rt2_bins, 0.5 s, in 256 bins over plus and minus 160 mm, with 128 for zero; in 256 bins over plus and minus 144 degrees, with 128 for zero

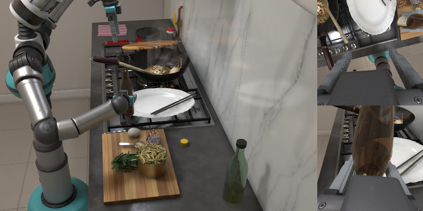R 401 -127 179, 19 90 -40, 98 -20 1, 54. L 373 32 396, 10 -2 -99, -17 -99 0, 80. Camera 343 -1476 1022, 12 82 -55, 99 -14 0

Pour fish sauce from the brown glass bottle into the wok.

0 73 81 85 128 128 141 115 128 128 128 128 128 128 0
